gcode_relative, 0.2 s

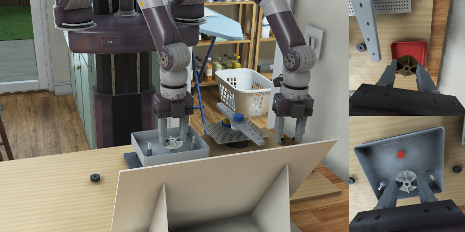R 496 6 990, 0 0 -100, -1 100 0, 47. L 556 319 981, -1 0 -100, 22 98 0, 47. Base. Camera 1502 -314 1519, -87 28 -40, 30 95 2

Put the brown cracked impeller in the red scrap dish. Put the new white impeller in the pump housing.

T1 G91 G1 X0.1 Y0.2 Z-0.6 A0.0 B0.0 C0.0 S37.0
T2 G91 G1 X1.7 Y8.1 Z-16.5 A0.0 B0.0 C0.0 S36.9
